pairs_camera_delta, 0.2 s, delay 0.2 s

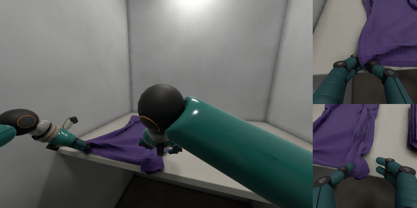R 15 145 349, 3 60 80, 100 2 -6, 49, tips 0 -34 145, 12 32 146, -12 33 146. L -309 189 459, 26 60 76, 93 6 -36, 0, tips 0 5 146, 12 -4 148, -12 -6 147. Base. Head 5 10. Camera 292, 0 -98 -17

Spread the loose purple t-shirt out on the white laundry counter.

R: position x=-1 y=-29 z=-21 rotation rx=+2.6 ry=+0.1 rz=-0.5 grip=+3 thumb thumb_x=+0 thumb_y=-1 thumb_z=+0 index index_x=+0 index_y=+2 index_z=+0 middle middle_x=+0 middle_y=+1 middle_z=+0 | L: position x=+0 y=+0 z=+0 thumb thumb_x=+0 thumb_y=-34 thumb_z=-24 index index_x=+0 index_y=+27 index_z=-17 middle middle_x=+0 middle_y=+26 middle_z=-15 | base forward=+0 left=+0 turn_left=+0.0 | head pan=+0.0 tilt=-0.1
